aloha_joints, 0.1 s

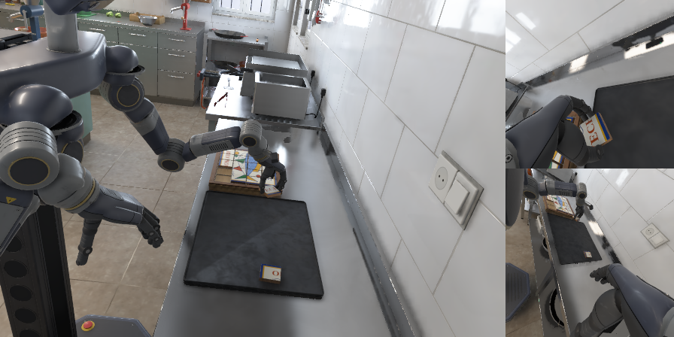R joints 102 61 -37 127 112 -114 -17, 243 -318 274, 0 0 -100, 74 67 0, 96, tips 15 -12 123, 21 106 124, 4 106 125, -13 107 122, -28 104 102. L joints 38 38 -46 89 4 -90 43, 558 298 72, -4 -3 -100, -83 -56 5, 51, tips 15 -12 124, 24 -78 125, 6 -79 125, -10 -42 56, -22 -42 51. Torso joints 591. Base. Camera 435 -831 715, 4 89 -45, 99 2 12
[0.665, 0.662, -0.801, 1.562, 0.075, -1.575, 0.744, 0.53, 0.015, -0.012, 0.124, 0.024, -0.078, 0.125, 0.006, -0.079, 0.125, -0.010, -0.042, 0.056, -0.022, -0.042, 0.051, 1.778, 1.058, -0.645, 2.212, 1.958, -1.993, -0.293, 1.00, 0.015, -0.012, 0.123, 0.021, 0.106, 0.124, 0.004, 0.106, 0.125, -0.013, 0.107, 0.122, -0.028, 0.104, 0.102, 0.591, 0.000, 0.000, 0.000]

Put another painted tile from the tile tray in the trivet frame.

[0.847, 0.621, -0.823, 1.637, 0.258, -1.495, 0.394, 0.38, 0.016, -0.027, 0.122, 0.023, -0.070, 0.125, 0.006, -0.070, 0.123, -0.010, -0.042, 0.056, -0.021, -0.042, 0.051, 1.777, 1.059, -0.645, 2.212, 1.959, -1.993, -0.292, 1.00, 0.015, -0.012, 0.123, 0.021, 0.106, 0.124, 0.004, 0.106, 0.125, -0.013, 0.107, 0.122, -0.028, 0.104, 0.102, 0.591, 0.000, 0.000, 0.000]
